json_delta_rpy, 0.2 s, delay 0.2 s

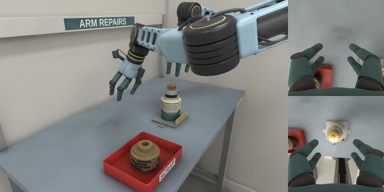R 486 74 222, 10 8 -99, 4 -100 -7, 80, tips 19 -48 131, 19 47 131, -19 48 131, -19 -48 131. L 605 284 170, 41 3 -91, 3 -100 -2, 60, tips 19 38 131, 19 -39 131, -19 -39 131, -19 38 131. Base. Camera 129 825 438, 53 -76 -37, -82 -57 -1

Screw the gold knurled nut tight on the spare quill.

{"right": {"position": {"x": -11.9, "y": -9.5, "z": 10.5}, "rotation": {"roll": 2.2, "pitch": -2.9, "yaw": -0.1}, "grip": 0.72}}
